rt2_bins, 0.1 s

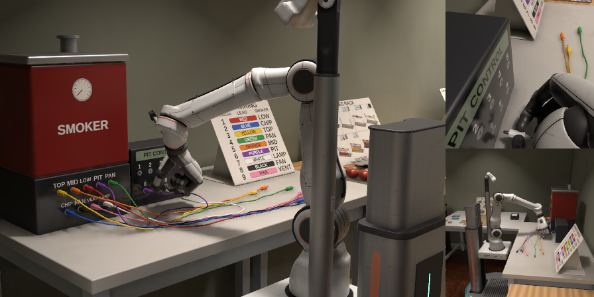R 608 58 40, 51 21 -83, -5 -96 -28, 0, tips 24 51 155, 26 78 157, 9 63 91, -15 60 81, -32 59 73. Base. Camera -844 1197 522, 71 -68 -18, -69 -72 0

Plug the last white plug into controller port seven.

0 132 128 128 127 129 128 255 128 129 128 127 127 127 128 128 128 128 128 128 128 128 129 128 128 128
